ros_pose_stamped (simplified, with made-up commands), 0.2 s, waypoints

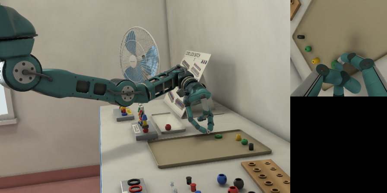R 649 37 828, 7 -52 -85, -11 84 -53, 21, tips 0 29 107, 12 7 155, -12 7 154. Base. Camera 182 -1030 1163, 23 96 -18, 96 -25 -9
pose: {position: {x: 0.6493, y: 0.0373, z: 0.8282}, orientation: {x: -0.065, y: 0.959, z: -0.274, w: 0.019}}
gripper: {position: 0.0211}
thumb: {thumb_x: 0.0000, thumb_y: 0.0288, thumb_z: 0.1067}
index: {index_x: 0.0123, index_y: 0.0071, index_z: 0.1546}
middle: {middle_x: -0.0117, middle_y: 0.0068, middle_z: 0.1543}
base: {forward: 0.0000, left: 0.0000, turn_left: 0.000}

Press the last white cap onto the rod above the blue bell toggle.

pose: {position: {x: 0.6495, y: 0.0373, z: 0.8345}, orientation: {x: -0.065, y: 0.959, z: -0.275, w: 0.018}}
gripper: {position: 0.0169}
thumb: {thumb_x: 0.0000, thumb_y: 0.0287, thumb_z: 0.1062}
index: {index_x: 0.0096, index_y: 0.0053, index_z: 0.1535}
middle: {middle_x: -0.0092, middle_y: 0.0051, middle_z: 0.1533}
base: {forward: -0.0001, left: 0.0000, turn_left: 0.000}
